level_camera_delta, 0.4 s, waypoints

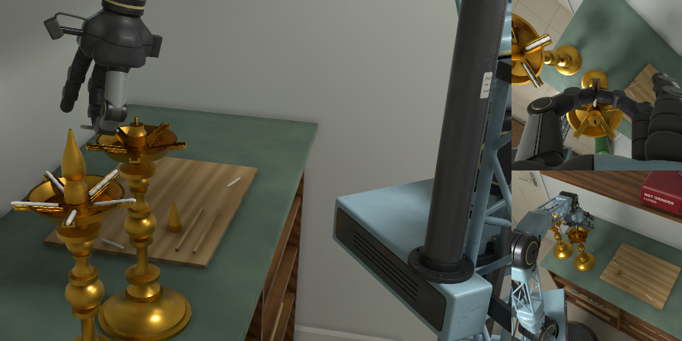R -223 397 978, -23 97 -9, -39 -1 92, 0, tips 0 -14 158, 30 101 173, 0 8 160, -30 100 174. Base. Camera 756, 1 43 90, 100 -3 0

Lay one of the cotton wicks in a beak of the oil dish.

R501503499500500499500t500503498i500500500m500494497r500500500 B500500500
